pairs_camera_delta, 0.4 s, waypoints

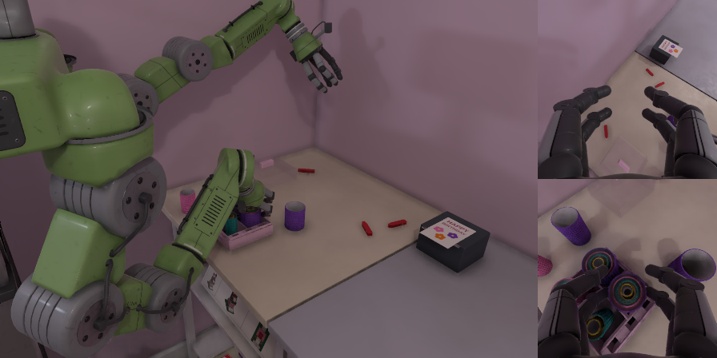R -45 71 1104, 10 38 92, 99 9 -15, 51, tips 18 -34 147, 18 33 146, -18 33 147, -18 -34 147. L 175 -274 1170, 60 78 17, -33 44 -83, 45, tips 18 31 146, 18 -31 147, -18 -31 146, -18 31 146. Base. Camera 654, 1 -88 -47

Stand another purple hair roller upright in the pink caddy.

R: position x=+0 y=+0 z=+0 grip=+19 thumb thumb_x=+0 thumb_y=-9 thumb_z=+0 index index_x=+0 index_y=+10 index_z=+1 middle middle_x=+0 middle_y=+10 middle_z=+0 ring ring_x=+0 ring_y=-9 ring_z=+0 | L: position x=+0 y=+0 z=+0 thumb thumb_x=+0 thumb_y=+0 thumb_z=+0 index index_x=+0 index_y=+0 index_z=-1 middle middle_x=+0 middle_y=+0 middle_z=+0 ring ring_x=+0 ring_y=+0 ring_z=+0 | base forward=+0 left=+0 turn_left=+0.0
